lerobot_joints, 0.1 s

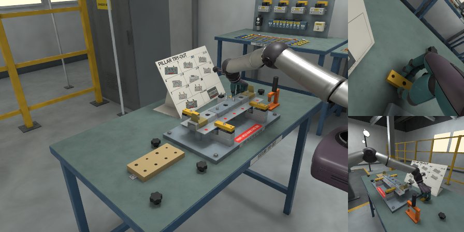R joints 8 72 -24 43 -15 57 81, 708 -293 -4, 0 0 -100, 4 -100 0, 19, tips 15 29 124, 23 63 125, 6 63 125, -10 40 63, -21 39 56. Torso joints 686. Base. Camera -56 916 591, 65 -62 -45, -70 -71 -4
{"j1.pos": 7.6, "j2.pos": 71.7, "j3.pos": -23.9, "j4.pos": 42.9, "j5.pos": -15.2, "j6.pos": 57.0, "j7.pos": 81.4, "grip.pos": 20, "thumb_x.pos": 15.3, "thumb_y.pos": 28.9, "thumb_z.pos": 123.8, "index_x.pos": 23.5, "index_y.pos": 63.1, "index_z.pos": 125.1, "middle_x.pos": 6.0, "middle_y.pos": 62.7, "middle_z.pos": 125.1, "ring_x.pos": -9.7, "ring_y.pos": 40.0, "ring_z.pos": 62.9, "little_x.pos": -20.8, "little_y.pos": 39.2, "little_z.pos": 56.5, "t1.pos": 685.8, "forward.pos": 0.0, "left.pos": 0.0, "turn_left.pos": 0.0}

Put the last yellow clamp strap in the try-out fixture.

{"j1.pos": 7.4, "j2.pos": 69.9, "j3.pos": -23.9, "j4.pos": 43.5, "j5.pos": -15.2, "j6.pos": 58.0, "j7.pos": 80.7, "grip.pos": 4, "thumb_x.pos": 17.2, "thumb_y.pos": 48.9, "thumb_z.pos": 117.7, "index_x.pos": 22.5, "index_y.pos": 53.2, "index_z.pos": 122.2, "middle_x.pos": 5.5, "middle_y.pos": 51.9, "middle_z.pos": 121.1, "ring_x.pos": -9.7, "ring_y.pos": 40.1, "ring_z.pos": 60.5, "little_x.pos": -20.0, "little_y.pos": 39.2, "little_z.pos": 55.3, "t1.pos": 685.9, "forward.pos": 0.0, "left.pos": 0.0, "turn_left.pos": 0.0}
